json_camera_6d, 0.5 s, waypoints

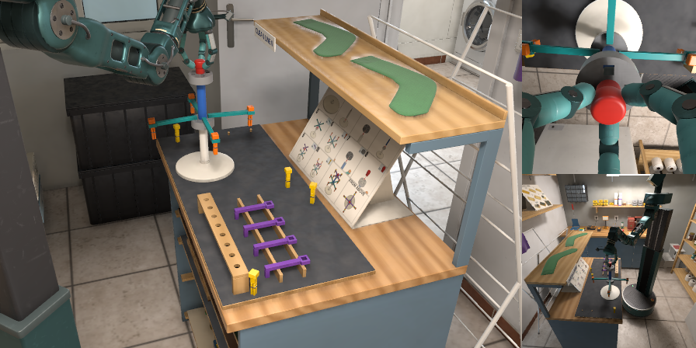R -170 -309 1483, -1 86 51, -14 50 -85, 26, tips 0 -22 152, 18 11 152, -18 10 152. Base. Camera 834, 1 -86 -51
{"arm": {"position": [-0.170, -0.309, 1.483], "rotation": [0.991, 0.074, -0.113, -0.135, 0.503, -0.853], "gripper": 0.026, "thumb": [0.000, -0.022, 0.152], "index": [0.018, 0.011, 0.152], "middle": [-0.018, 0.010, 0.152]}, "base": [0.000, 0.000, 0.000]}

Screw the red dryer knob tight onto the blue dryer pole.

{"arm": {"position": [-0.169, -0.309, 1.482], "rotation": [0.792, -0.308, 0.527, 0.611, 0.405, -0.681], "gripper": 0.030, "thumb": [0.000, -0.024, 0.152], "index": [0.019, 0.011, 0.152], "middle": [-0.019, 0.011, 0.152]}, "base": [0.000, 0.000, -0.001]}
